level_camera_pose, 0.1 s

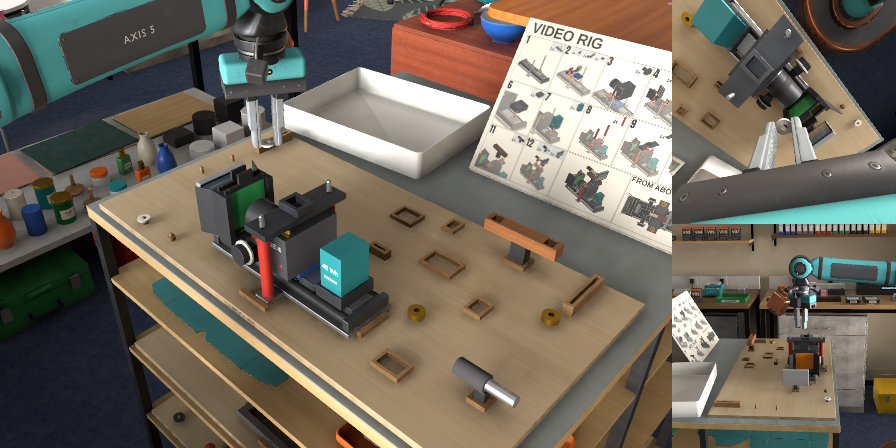R -105 443 866, -1 100 0, -97 -1 -26, 20. Base. Camera 665, -1 57 82, 100 1 0
R474611467499600500403499474020 B500500500

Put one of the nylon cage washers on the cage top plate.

R490611463499600500403499474000
